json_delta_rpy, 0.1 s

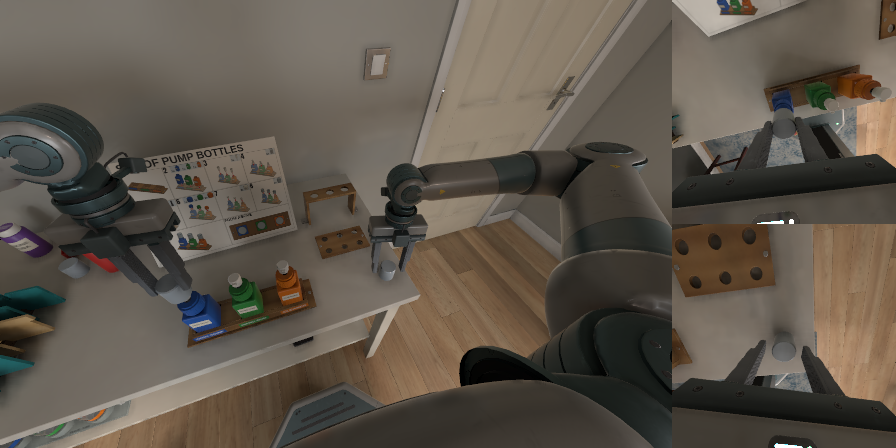R 421 -275 842, -14 4 -99, -27 -96 0, 67. L 434 197 1004, -13 1 -99, -10 -99 0, 42. Base. Camera 153 -26 1383, 64 -22 -74, -32 -95 1

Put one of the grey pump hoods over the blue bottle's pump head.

{"left": {"position": {"x": 0.3, "y": 0.4, "z": -5.8}, "grip": 0.29}}
